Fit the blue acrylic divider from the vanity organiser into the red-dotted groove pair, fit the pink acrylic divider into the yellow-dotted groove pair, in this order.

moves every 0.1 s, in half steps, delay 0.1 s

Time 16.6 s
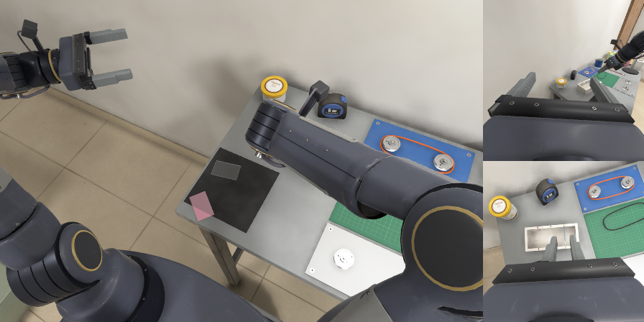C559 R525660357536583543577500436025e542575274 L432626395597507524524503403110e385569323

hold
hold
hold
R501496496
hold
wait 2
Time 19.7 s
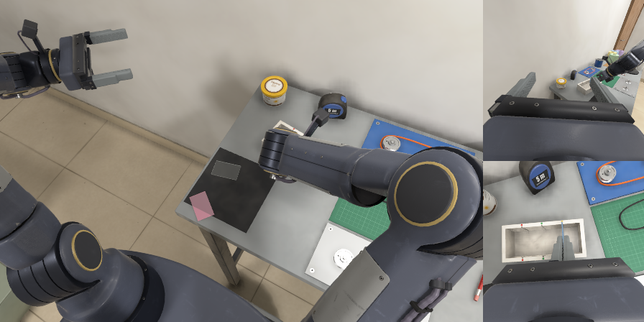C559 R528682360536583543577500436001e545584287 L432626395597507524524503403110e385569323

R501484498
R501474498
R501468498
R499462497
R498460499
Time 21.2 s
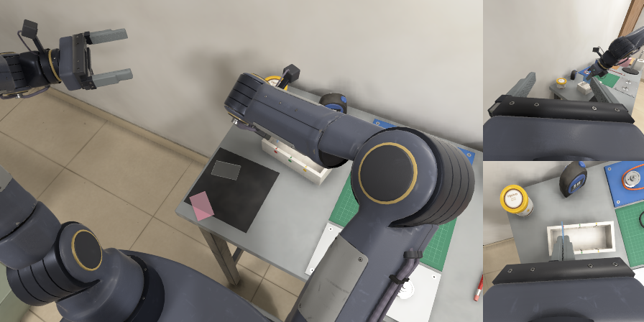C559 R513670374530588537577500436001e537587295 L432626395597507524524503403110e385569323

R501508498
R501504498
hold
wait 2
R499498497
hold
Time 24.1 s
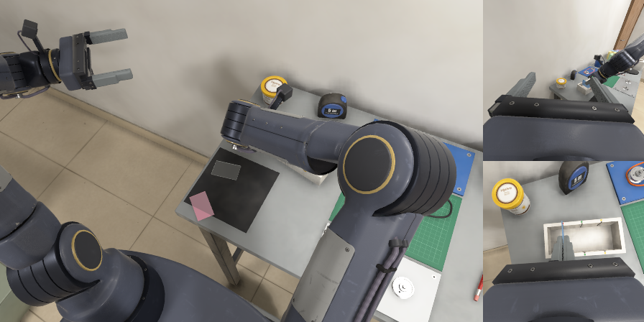C559 R512679374536583543577500436001e534588298 L432626395597507524524503403110e385569323

R501510498
R499510497
R499508497
R501506498
R501504498
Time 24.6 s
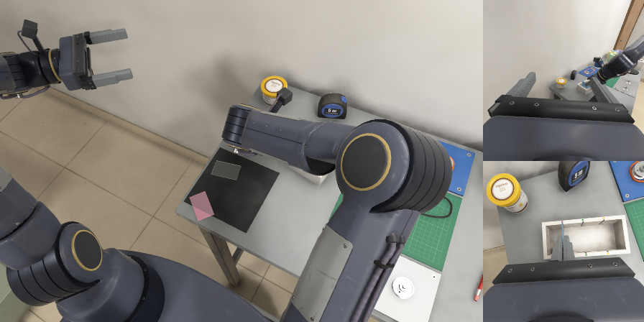C559 R512682374536583543577500436001e534590300 L432626395597507524524503403110e385569323

R501504498
hold
R499504497
hold
R501498498
hold
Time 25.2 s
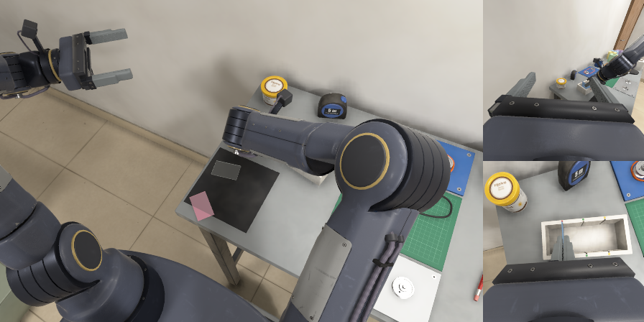C559 R512683374536583543577500436001e534590300 L432626395597507524524503403110e385569323

hold
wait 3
R499498497501500498521
hold
hold
hold
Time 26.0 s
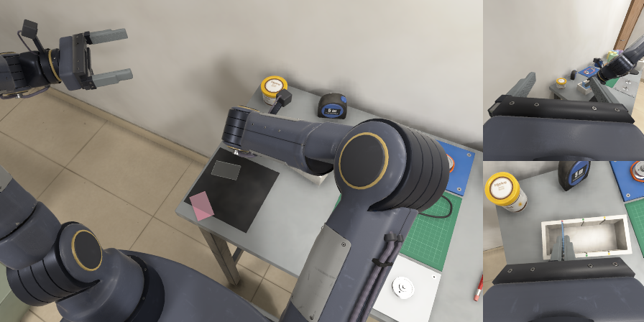C559 R512683374536583543577500436009e534590300 L432626395597507524524503403110e385569323

hold
hold
R502490497 L515510489495502507473
R502478497 L532522481491506516500
R499462497 L548532472487508523500
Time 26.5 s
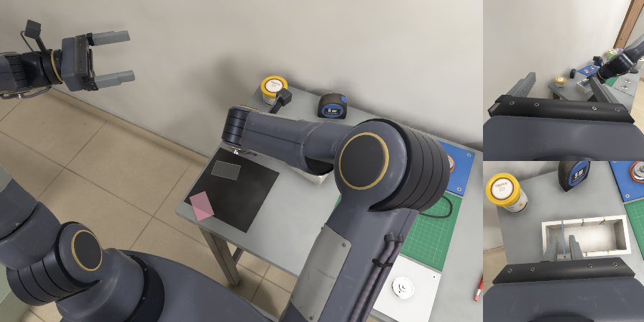C559 R512682374536583543577500436022e534590300 L434628394597510523523502403108e385569323

R499448497501500503500 L557540466484510528500
R500430490502496508500 L559544463481510531500
R500418483503492517500 L559544463481510531500
R496420473503490524500 L560544461481510531500
R496436471504488529500 L560544461483510532500
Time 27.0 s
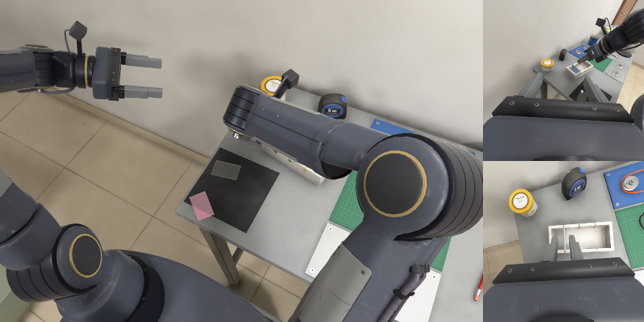C559 R512665371528585546579507439022e537583290 L449639386592537511515491402083e388567320

R495454468505486532500 L558544462483508532500
R495466468505484532500 L557546459483508532500
R494472467505486532500 L554546452483506532500
R495474468505486532500 L550548445485504533500
R494474467506486531500 L539550432489500534500
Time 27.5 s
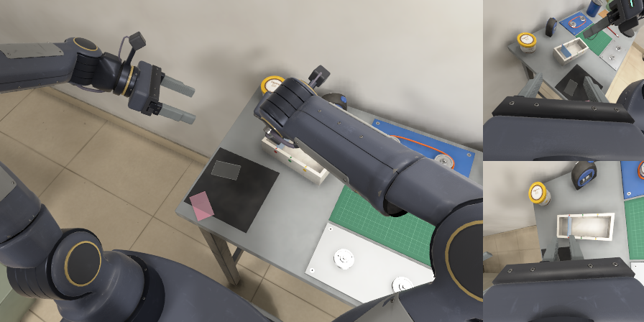C559 R510655363497586551580532450022e549578272 L464651375578562497513479403083e392566321

R493476468506486531500 L526550423496496531500
R493474468505486532500 L504542416506488526500
R495474468505484532500 L482534413515482520500
R494474467505484532500 L467528414520480514500
R495474468506486531500 L463528419522480510500
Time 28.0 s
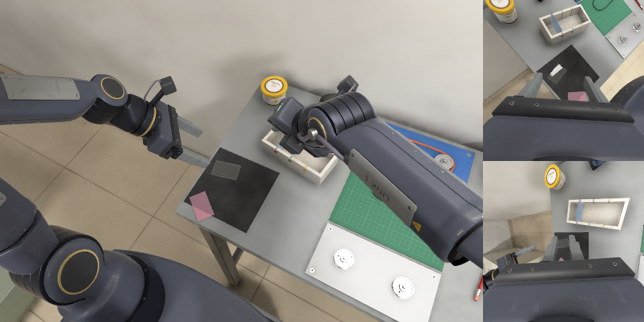C559 R509648355467579552574556462022e560583257 L466663355562579506526486404083e392563312

R496478473504488527500e551554472 L474532436516484509500
R496484481502492518500e541550482 L489532456509492508500
R496488485501494516500e535548488 L495536468503494509500
R494486484501492516500e531546487 L498536467502494508500
R496486485503494514500e527542489 L500530471501496506500
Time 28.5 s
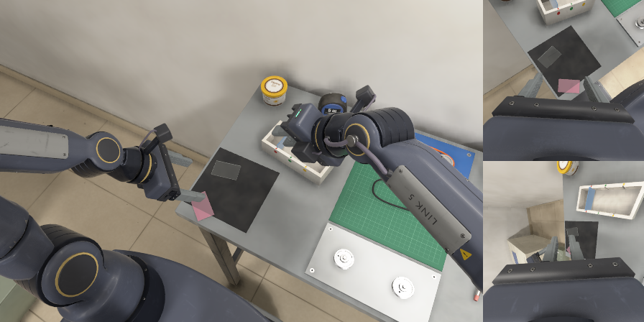C559 R508644350448569551564571470022e572595250 L462672341553582521537499407083e388562304

R498490489503496509500e522538493 L505524479499498504500
R498492489502496508500e519534496 L506522485497500505500
R498492489502496508500e517534497 L506522485498500506500
R498492492500496507500e514528497 L503520488
L503510492501500503500
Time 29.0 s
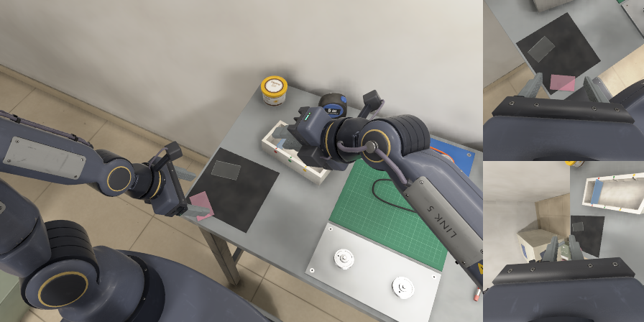C559 R508641347440563549558577474022e577605248 L463678337549584521538500408083e396562310

hold
L498498499500500500500
L498498499
hold
hold
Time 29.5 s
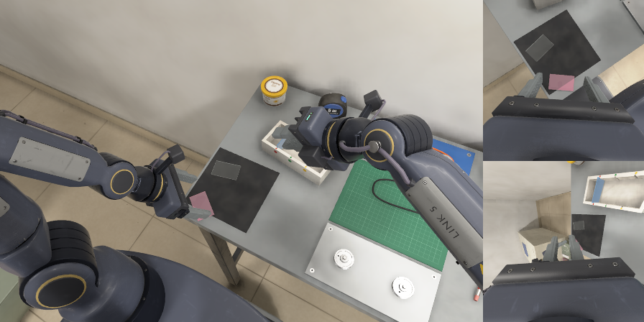C559 R508641347439562549558577474022e578607248 L464679336549585520539500408083e398561311

hold
hold
R497500498 L498498499
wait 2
R498500499 L498498499
hold
L498500499500500500496
R498498499 L497514501
L498532503
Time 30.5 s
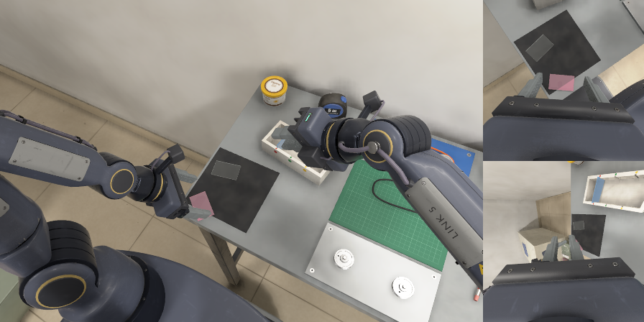C559 R508641347439562549558577474022e578607248 L463679336549585520538500408083e398561311

L499540502
L500536500501502498500
L499528497
L498518496
L498510499
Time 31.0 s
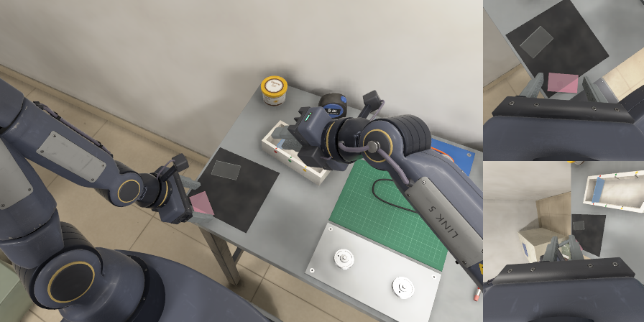C559 R508641347439562549558577474022e578607248 L464688337549585520538500407079e406565325

L498504499
hold
hold
L498502499
L498504499
L498506499
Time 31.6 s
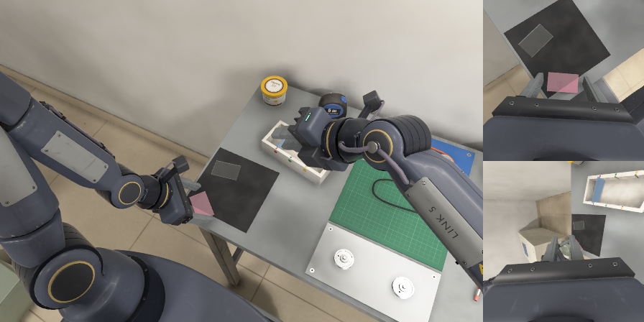C559 R508641347439562549558577474022e578607248 L463689337549585520538500407079e408566328

L498506499
L498506499
L498498499
hold
L500500500
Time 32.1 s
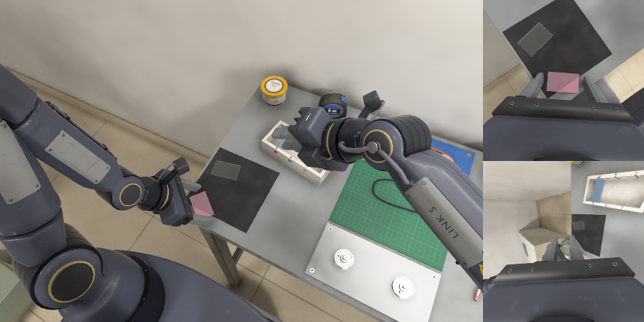C559 R508641347439562549558577474022e578607248 L463690337549585521538501407079e409567329

L500500500
hold
hold
L498500499500500500482
hold
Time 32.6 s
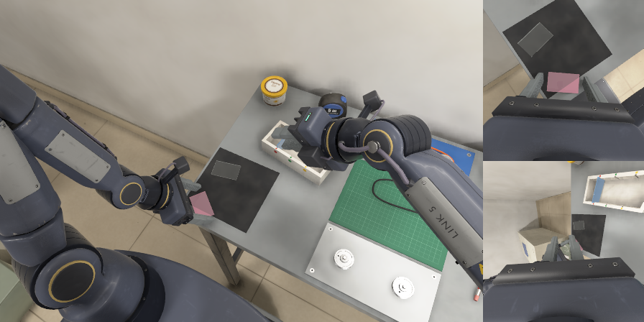C559 R508641347439562549558577474022e578607248 L463690337549585520538500407079e409567329

hold
hold
hold
hold
L498482499498498499496
L501464498498500499500
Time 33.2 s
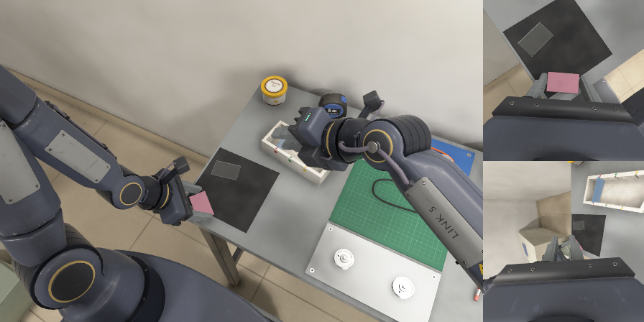C559 R508641347439562549558577474022e578607248 L463690337549585521538501407064e409567329

L506448499498502496500
L511442502497504493500
L512454503497506491500
L512474503498506492500
L512484503498506492500
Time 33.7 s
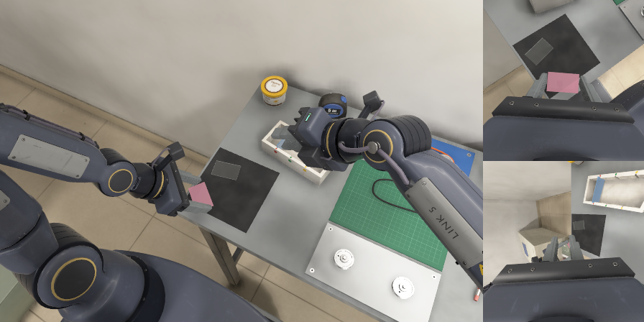C559 R507641347439562549558577474022e578607248 L465679337553583518536497407064e394564316

L513486502498506492500
L512484503498504489500
L512484503498504489500
L512482503498506489500
L523476506495510482500
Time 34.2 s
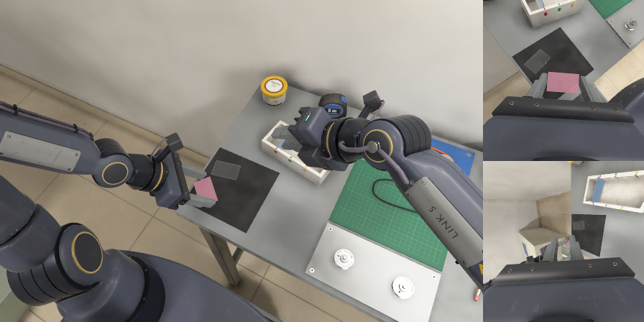C559 R508641347439562549558577474022e578607248 L468675339559579514532493405064e386567319

L535464512494514474500
L541456514493518468500e423578563
L541456514493518468500e432586565
L541456514493518468500e440598566
R497500498 L541456514493518468500
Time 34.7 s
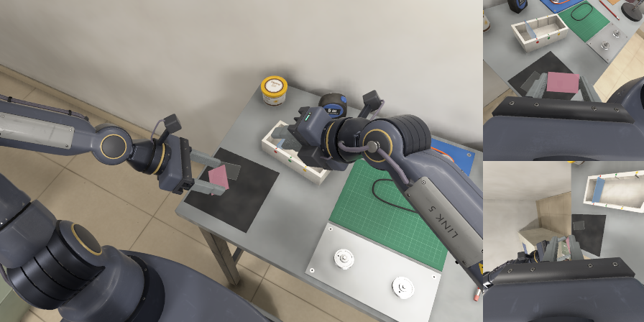C559 R507641347439562549558577474022e578606248 L477666342577564501516482403064e369583332

R483510496 L540456513493518468500
R467522495 L538456512493518468500
R457530495 L534462511492514473500
R455530496 L526470508495512479500
R460526495 L515482503496506488500
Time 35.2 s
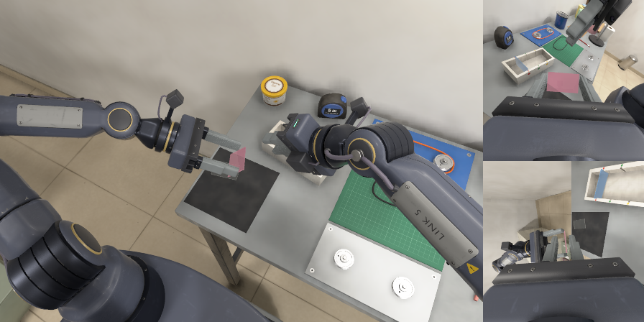C559 R502645346439563549558577474022e577605250 L487655346590540484495474404064e360610347

R467520495 L506492499499502494500
R482512495
hold
hold
hold
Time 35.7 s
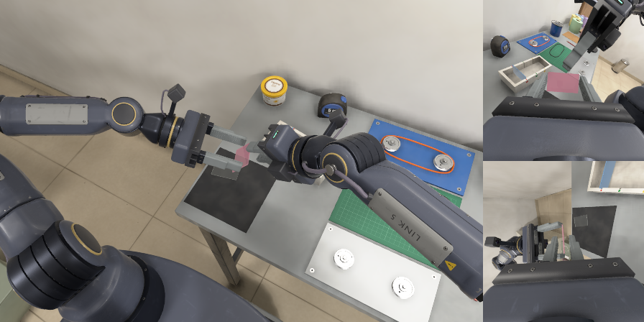C559 R495650346439563549558577474022e576603254 L490653346592535481491473404064e359616350

hold
hold
R501498498
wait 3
R492502502499500502500
R485508504497498501500
R479512503497498501500
R478514497
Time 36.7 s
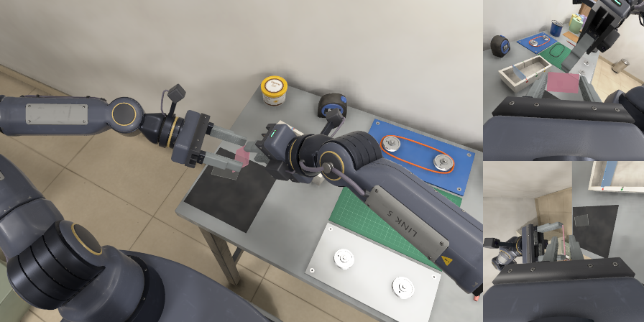C559 R494651346438563547558577473022e576604255 L489653346592535481491473404064e359616350

R480512494
R486510495
R492504497
hold
R498498499
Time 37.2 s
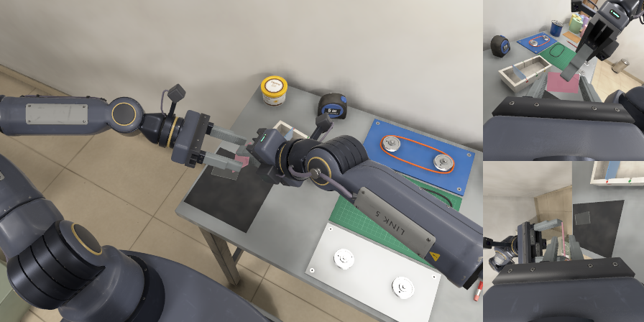C559 R490654346438563547558577473022e575602258 L489653346592535481491473404064e359616350

R498498499500500500478
hold
hold
hold
hold
R499498497
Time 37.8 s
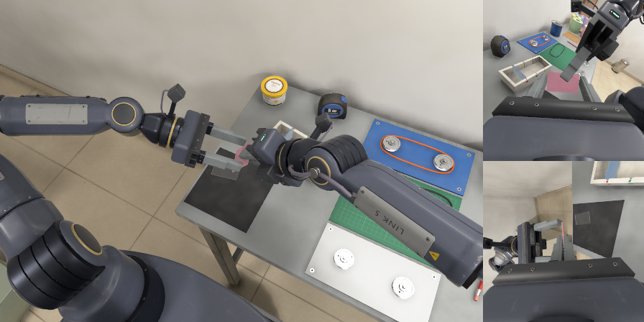C559 R490654346438563547558577473001e574602259 L489653346592535481491473404064e359616350

hold
hold
L499500497500500500521
hold
hold
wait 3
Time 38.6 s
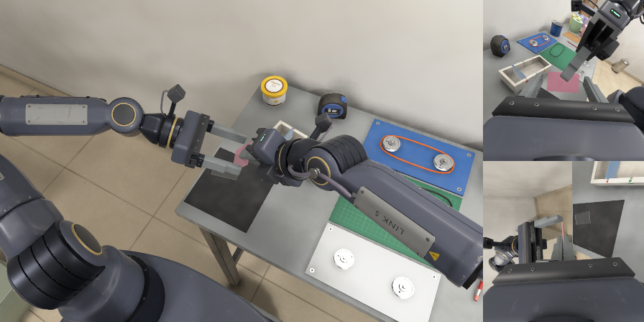C559 R490654346438563547558577473001e574602259 L489653346592535481491473404085e359616350

R512498501499502497500 L490494500
R535492505498504489500 L469486506
R552492509496508481500 L446478512503502502500
R558498515494512474500 L428472516507504507500e446494437
R554506517491514470500 L419470522510506514500e451480430
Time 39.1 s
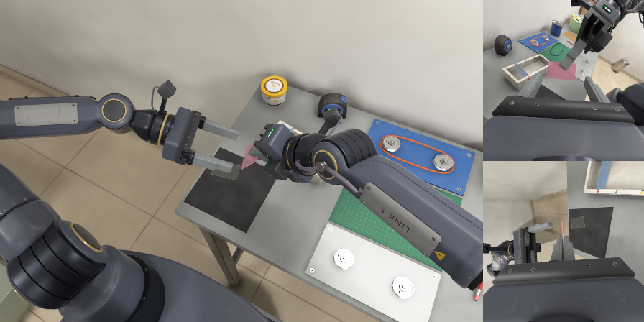C559 R496653347444568548562572470001e573599256 L483651348592536481490474404085e354616344

R546510517493512468500 L415472525514508519500e465466430
R540512515494512467500 L417472526519508522500e476462435
R540514515494514467500 L416472527517510524500
R540512515493514468500 L423474525516508523500
R542512517493514468500 L438478520514508519500
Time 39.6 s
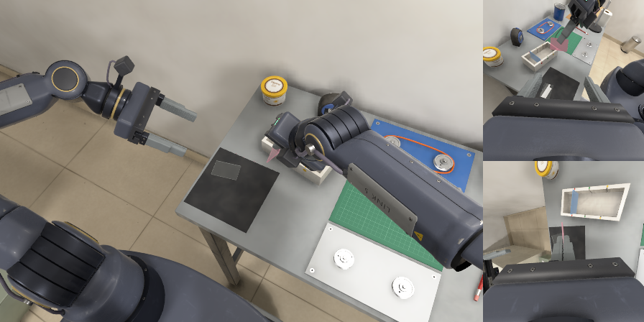C559 R508656352472583548575550458001e563586259 L462643354583553481488485402085e345608327

R542510517494514467500 L458484512511506512500
R540510515494514467500 L479492505
R539510514493514468500
R540510515493514468500
R541512514493514468500
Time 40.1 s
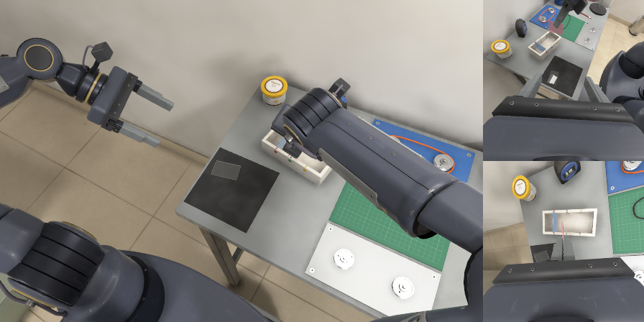C559 R518659357499590544580527447001e554580267 L452640358577561483485490402085e344604321

R541516514494514467500
R534528511495510472500
R523544506496508481500
R513548502
R504538498
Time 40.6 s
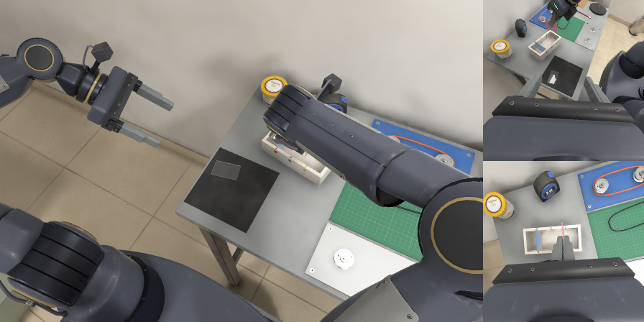C559 R528666361529588537577501436001e548582278 L452640358577561483485490402085e344604321

R499524497
R499516497
R500510500
R501506498
hold
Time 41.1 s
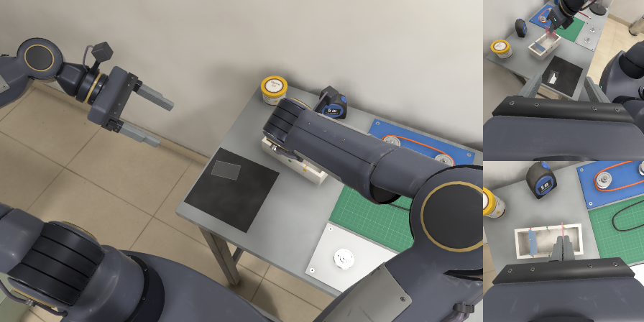C559 R529673361530588537577500436001e549584282 L452640358577561483485490402085e344604321

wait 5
L502498497
hold
hold
hold
R499500497501500498500
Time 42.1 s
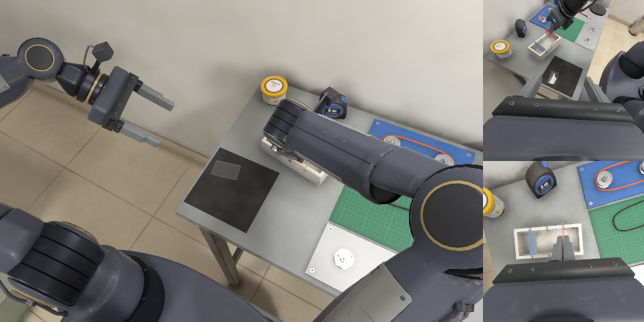C559 R529673361530588537577500436001e549584282 L452640358577561482485490402085e344604321

R502504497
R503506495
R502506497
R501504498
R501504498
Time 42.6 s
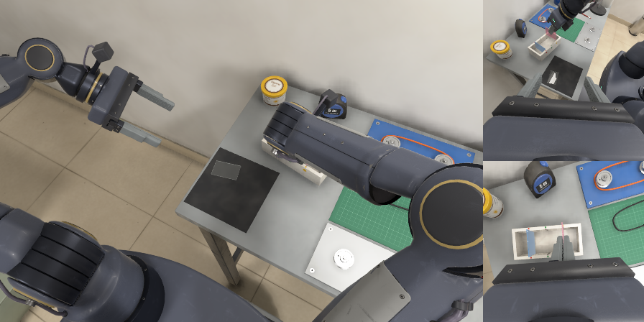C559 R529674361531588537577500436001e549584282 L452640358577561483485490402085e344604321

R501504498
R501504498
R501502498501500498500
R499502497502500497500
R499502497506500495500
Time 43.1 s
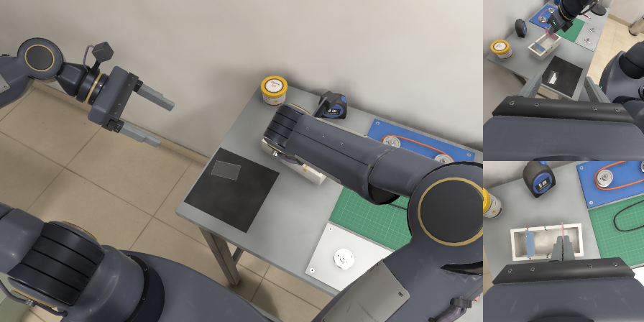C559 R529675361531587537577500436001e549585283 L452640358577561483485490402085e344604321

R499502497508500496500
R499502497508500496500
R498506496507500493500
R498508496506500495500
R499510497
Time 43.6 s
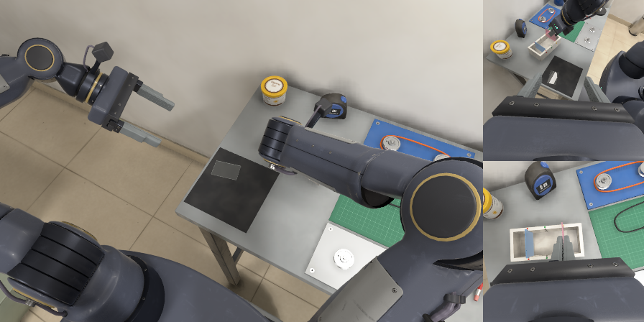C559 R529677361536583543577500436001e547584284 L452640358577561483485490402085e344604321

R501510498501500498500
R501510498501500498500
R499510497
R499510497
R501510498
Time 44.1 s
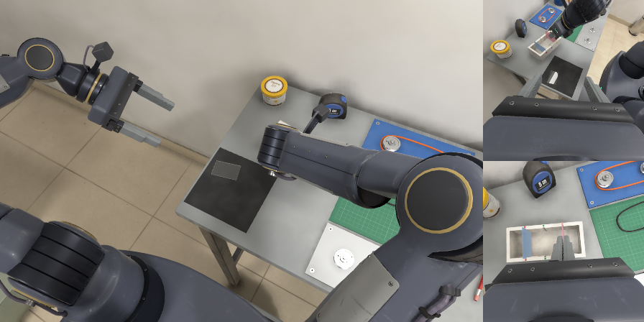C559 R529679361537582544577500436001e547585285 L452640358577561483485490402085e344604321

R501510498
R501510498
R499508497
R499504497
R499504497
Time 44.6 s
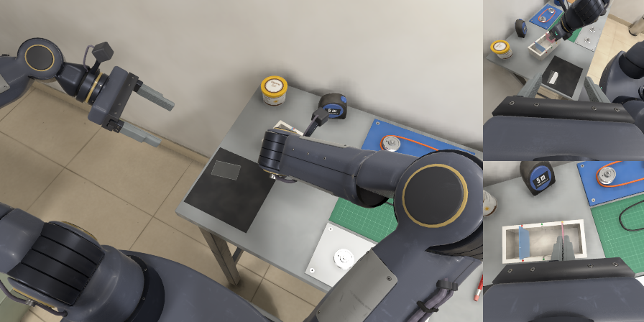C559 R529682361537582544577500436001e547587287 L452640358577561483485490402085e344604321

R501506498
R501498498
hold
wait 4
R499498497500500500519
hold
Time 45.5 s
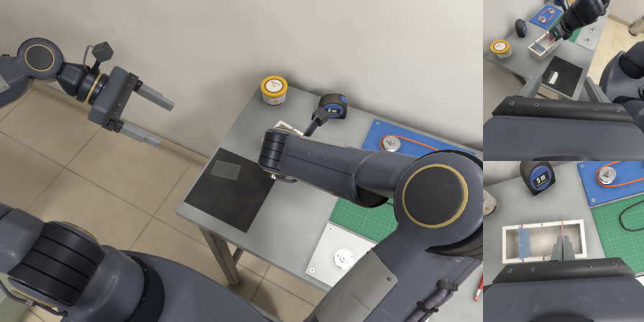C559 R529682361537582544577500436001e547587287 L452640358577561483485490402085e344604321

hold
hold
hold
R502490497
R502478497
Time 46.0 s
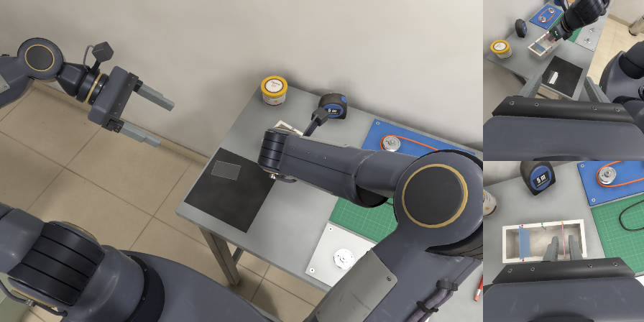C559 R529682361537582543577500436020e547586287 L452640358577561483485490402085e344604321

R501462498
R499452497500500500520
R496434492
R489422485
R478420473
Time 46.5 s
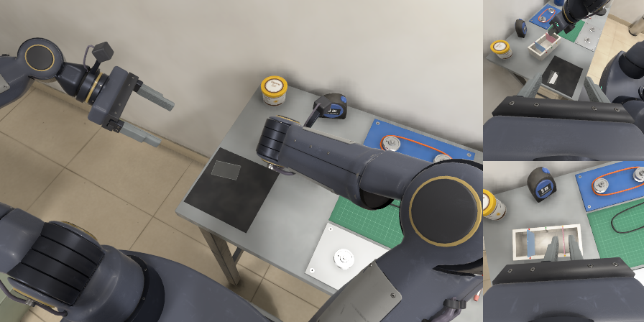C559 R528672360537582543577499436022e546581281 L452640358577561482485490402085e344604321

R473426462
R473442462
R477454470
R486474481
hold
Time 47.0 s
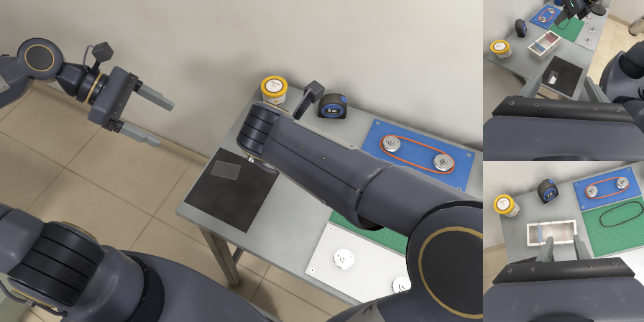C559 R522654352537582544577500436040e542573269 L452640358577561482485490402085e344604321

hold
hold
hold
hold
hold
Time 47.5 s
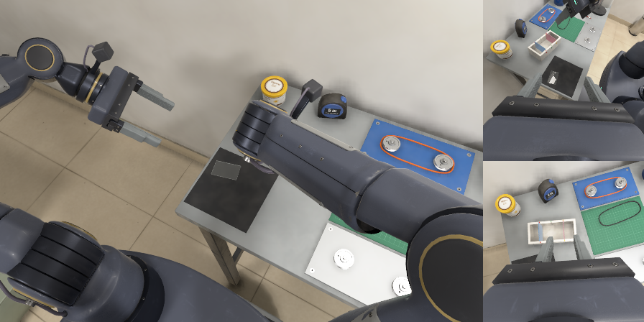C559 R521654352537582543577499436040e541572268 L452640358577561483485490402085e345604321

hold
hold
hold
hold
hold
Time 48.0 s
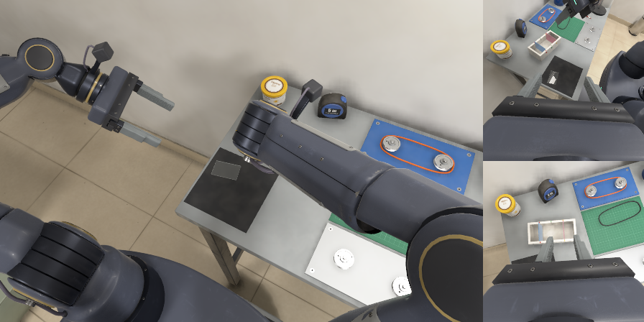C559 R521654352537582543577499436040e541572268 L452640358577561483485490402085e345604321

done
